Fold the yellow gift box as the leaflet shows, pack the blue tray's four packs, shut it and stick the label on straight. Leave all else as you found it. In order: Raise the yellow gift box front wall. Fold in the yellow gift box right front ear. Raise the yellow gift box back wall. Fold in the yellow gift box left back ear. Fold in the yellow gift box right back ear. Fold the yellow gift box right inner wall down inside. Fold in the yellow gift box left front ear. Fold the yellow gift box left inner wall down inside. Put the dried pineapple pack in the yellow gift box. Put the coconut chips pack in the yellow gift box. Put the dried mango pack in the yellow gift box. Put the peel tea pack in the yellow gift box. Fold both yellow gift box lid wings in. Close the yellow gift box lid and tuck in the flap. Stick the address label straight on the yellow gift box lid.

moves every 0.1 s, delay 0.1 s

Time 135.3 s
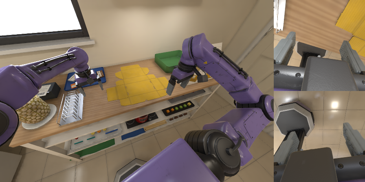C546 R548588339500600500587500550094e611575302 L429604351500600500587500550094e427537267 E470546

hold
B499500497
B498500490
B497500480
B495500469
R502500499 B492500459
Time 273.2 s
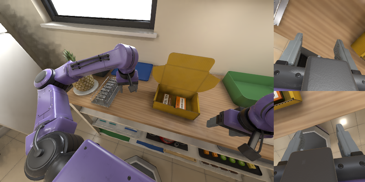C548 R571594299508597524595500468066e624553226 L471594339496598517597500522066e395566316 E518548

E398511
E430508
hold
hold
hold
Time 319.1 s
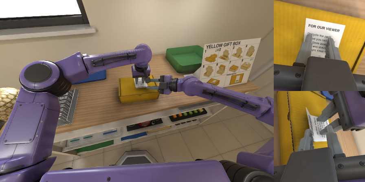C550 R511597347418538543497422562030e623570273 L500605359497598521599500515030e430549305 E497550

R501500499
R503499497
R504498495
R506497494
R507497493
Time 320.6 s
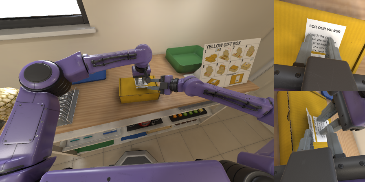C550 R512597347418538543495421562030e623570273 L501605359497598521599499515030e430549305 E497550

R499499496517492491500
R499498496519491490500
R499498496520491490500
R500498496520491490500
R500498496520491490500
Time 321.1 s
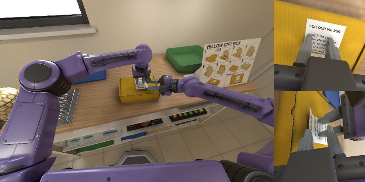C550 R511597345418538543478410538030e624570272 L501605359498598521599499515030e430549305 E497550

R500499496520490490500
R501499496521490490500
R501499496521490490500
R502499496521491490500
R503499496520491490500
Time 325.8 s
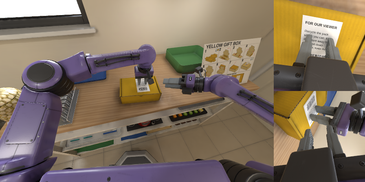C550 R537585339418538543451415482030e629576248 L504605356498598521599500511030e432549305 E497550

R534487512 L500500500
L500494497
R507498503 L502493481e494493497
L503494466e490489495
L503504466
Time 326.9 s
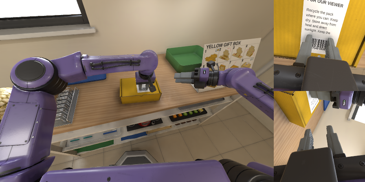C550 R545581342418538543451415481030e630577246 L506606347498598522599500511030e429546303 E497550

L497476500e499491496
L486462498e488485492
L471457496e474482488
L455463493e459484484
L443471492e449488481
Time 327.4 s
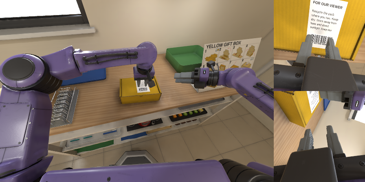C550 R545582342418538543451415481030e629577246 L500595346498598521599500511030e422540300 E497550

L437477490e444493479
L435480490e444496476
L438482490e449499475
L446485491e457501476
L463490494
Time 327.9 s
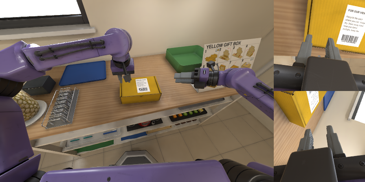C550 R545582342418538543451415481030e630577246 L475585342498598522599499511030e401539290 E497550

hold
L493498499
hold
R500500500
hold
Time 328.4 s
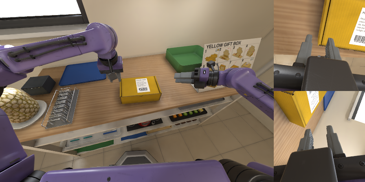C550 R545582342418538543451415481030e629577246 L468583341498598521599500511030e397539288 E497550

hold
hold
R500499498
L499500500
hold
R500499499
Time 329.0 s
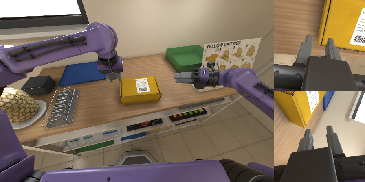C550 R545581342418538543451415481030e629577246 L468583341498598521599500511030e397539288 E497550

hold
hold
hold
hold
hold
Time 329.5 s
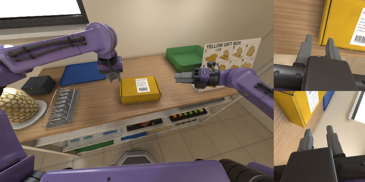C550 R545581342418538543451415481030e629577246 L468583341498598521599500511030e397539288 E497550

hold
hold
hold
hold
hold
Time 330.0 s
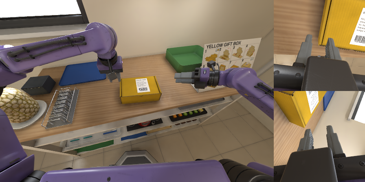C550 R545581342418538543451415481030e630577246 L468583341498598521599500511030e397539288 E497550

done
